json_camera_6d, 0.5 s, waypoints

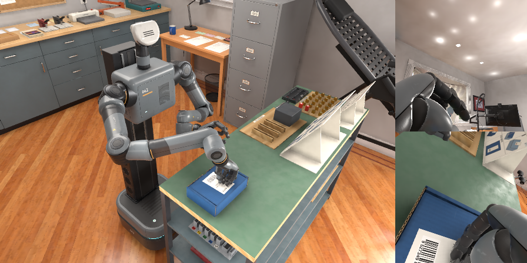R 104 203 1167, -18 85 49, 83 -14 54, 0, tips 15 37 122, 24 48 122, 6 48 123, -13 52 121. L 125 30 1249, 73 61 -30, -57 79 24, 5, tips 17 -31 124, 25 -61 125, 6 -44 74, -13 -40 67. Base. Camera 1786, 1 -81 -59
{"right": {"position": [0.104, 0.203, 1.167], "rotation": [-0.526, -0.507, 0.683, 0.831, -0.136, 0.540], "gripper": 0.000, "thumb": [0.015, 0.037, 0.122], "index": [0.024, 0.048, 0.122], "middle": [0.006, 0.048, 0.123], "ring": [-0.013, 0.052, 0.121]}, "left": {"position": [0.125, 0.030, 1.249], "rotation": [-0.381, 0.005, -0.924, -0.566, 0.789, 0.238], "gripper": 0.005, "thumb": [0.017, -0.031, 0.124], "index": [0.025, -0.061, 0.125], "middle": [0.006, -0.044, 0.074], "ring": [-0.013, -0.040, 0.067]}, "base": [0.000, 0.000, 0.000]}

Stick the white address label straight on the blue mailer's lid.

{"right": {"position": [0.060, 0.215, 1.161], "rotation": [-0.525, -0.508, 0.683, 0.831, -0.132, 0.541], "gripper": 0.001, "thumb": [0.016, 0.040, 0.122], "index": [0.024, 0.052, 0.124], "middle": [0.006, 0.050, 0.125], "ring": [-0.013, 0.052, 0.121]}, "left": {"position": [0.126, 0.031, 1.249], "rotation": [-0.379, 0.007, -0.925, -0.566, 0.789, 0.238], "gripper": 0.005, "thumb": [0.017, -0.031, 0.123], "index": [0.025, -0.061, 0.125], "middle": [0.006, -0.044, 0.075], "ring": [-0.013, -0.040, 0.066]}, "base": [0.000, 0.000, 0.000]}
